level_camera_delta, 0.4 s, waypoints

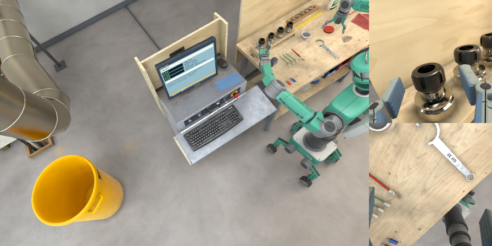R 894 1233 1254, 0 100 0, 85 0 -52, 116. L 437 1327 1291, 9 0 100, 100 1 -9, 70. Base. Camera 1545, -13 89 43, 99 14 0

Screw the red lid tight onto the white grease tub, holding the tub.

R502540545500490500496 L638454496486530493500 B500500500
